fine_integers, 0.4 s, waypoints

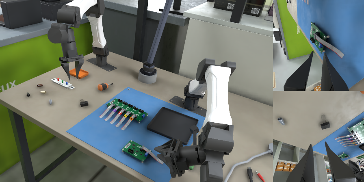R 413 -105 120, 14 39 -91, -90 44 5, 29. L 446 376 47, 33 -80 -50, -2 52 -86, 24. Camera 958 631 622, -69 -50 -52, -63 77 9
41345,-10480,11986,-14584,23779,3740,2894,44585,37646,4717,-2686,24838,-13929,2375

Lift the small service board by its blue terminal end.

41401,-9689,11991,-15023,23339,3850,2894,44871,37574,3755,-2721,24629,-14001,2375
